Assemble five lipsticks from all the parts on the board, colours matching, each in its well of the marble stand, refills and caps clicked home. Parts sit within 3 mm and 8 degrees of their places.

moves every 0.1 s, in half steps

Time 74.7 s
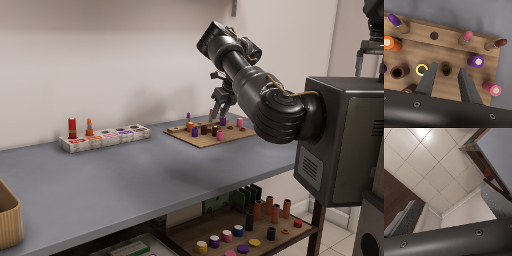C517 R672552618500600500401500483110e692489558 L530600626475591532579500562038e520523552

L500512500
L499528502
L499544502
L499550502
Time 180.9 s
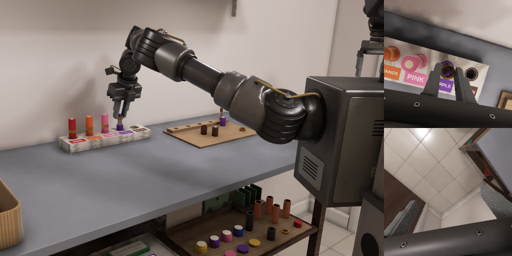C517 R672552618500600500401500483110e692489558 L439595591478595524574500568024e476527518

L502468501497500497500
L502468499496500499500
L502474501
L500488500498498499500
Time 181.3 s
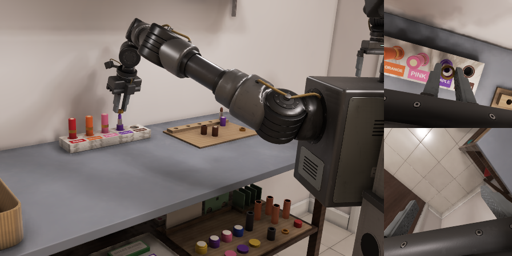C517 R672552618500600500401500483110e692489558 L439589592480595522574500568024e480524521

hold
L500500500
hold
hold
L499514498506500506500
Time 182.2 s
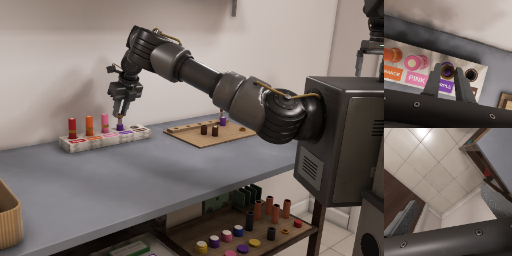C517 R672552618500600500401500483110e692489558 L439594591473592529573500568024e473527512

L504510501
L501504502
L496502505498500499500
L495506503490500493500
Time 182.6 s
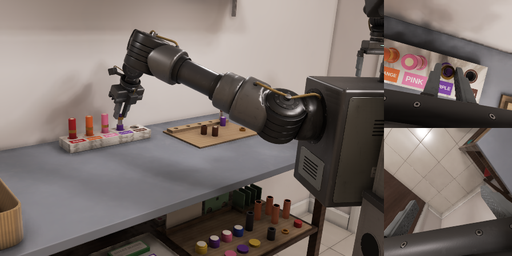C517 R672552618500600500401500483110e692489558 L439595592471590531573500568024e472528511

L498510499484500485500
L501510498485500487500
hold
hold
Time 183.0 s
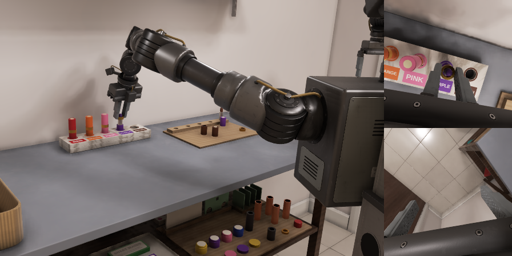C517 R672552618500600500401500483110e692489558 L439595592478594524573500568024e476528518

hold
hold
hold
L498498499506500506500
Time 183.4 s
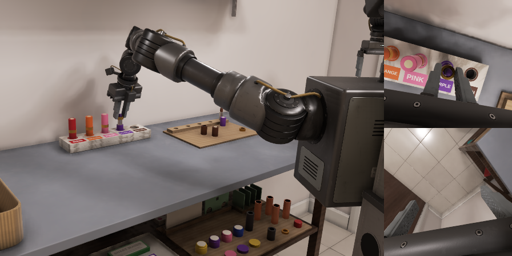C517 R672552618500600500401500483110e692489558 L439595592478594524573500568024e476528518

L499490498513500512500
L499494496513500512500
L501502498510500507500
L499506502
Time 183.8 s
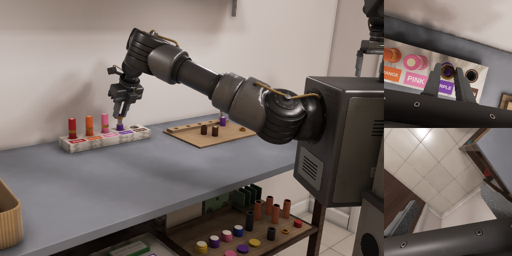C517 R672552618500600500401500483110e692489558 L439595591471591531573500568024e472528510

L496504505500500500500
L497506503490500493500
L498510499481500486500
L500510500485500487500
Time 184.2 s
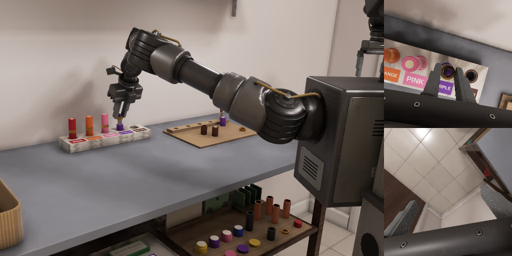C517 R672552618500600500401500483110e692489558 L439595592475593527573500568024e474528515

hold
hold
hold
hold
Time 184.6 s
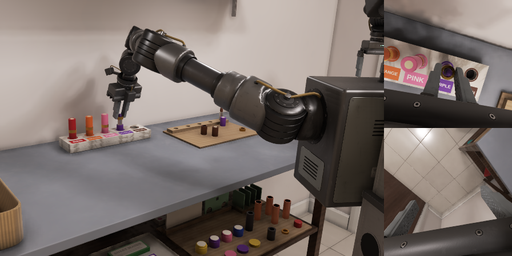C517 R672552618500600500401500483110e692489558 L439595592478594525573500568024e476528518

hold
L498498499498500499500
L498488499496500499500
L498476499497500497500
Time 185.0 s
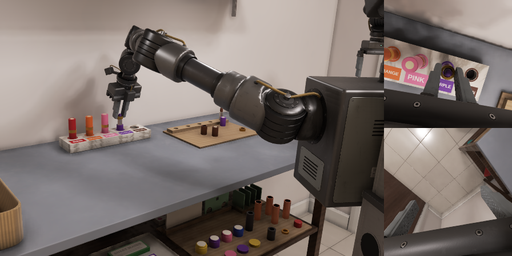C517 R672552618500600500401500483110e692489558 L438595592478595524573500568024e477528519

L502468501497500497500
L504470499497500497500
L504476499
hold
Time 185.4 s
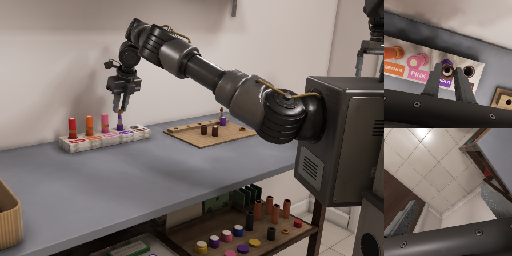C517 R672552618500600500401500483110e692489558 L439589592480596522573500568024e480525522

hold
hold
hold
L502512501505500506500
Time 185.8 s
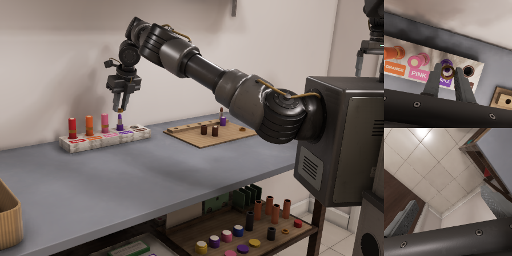C517 R672552618500600500401500483110e692489558 L439589592480595522573500568024e480525522

L502526499511500512500
L501532498517500513500
L501526496517500512500
L502516499510500507500
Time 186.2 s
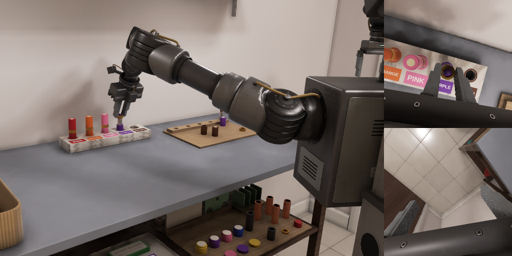C517 R672552618500600500401500483110e692489558 L439594591472591531573500568024e472528512

L504510501505500506500
L501504504
L497502503498500499500
L496504501490500491500
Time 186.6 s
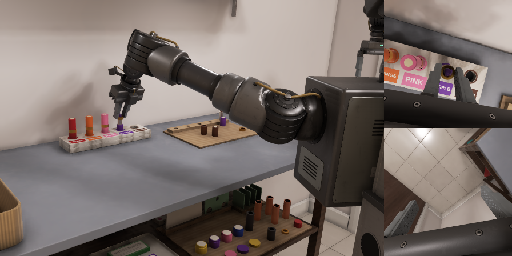C517 R672552618500600500401500483110e692489558 L439595592470590531573500568024e472529511

L498506499484500485500
L502506501487500488500
hold
hold
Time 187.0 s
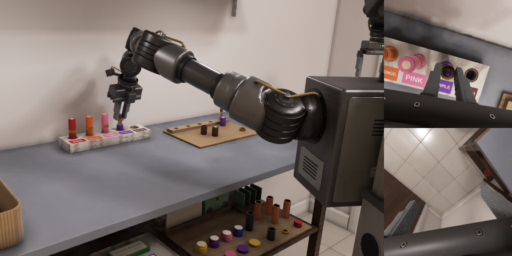C517 R672552618500600500401500483110e692489558 L439596592477594524573500568024e476529518

hold
hold
hold
hold
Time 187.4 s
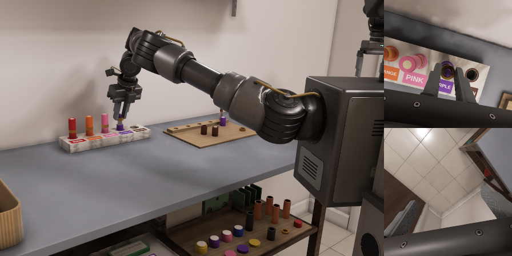C517 R672552618500600500401500483110e692489558 L439596592477594524573500568024e476529518

L502498501
hold
hold
hold
L500508500497500497500
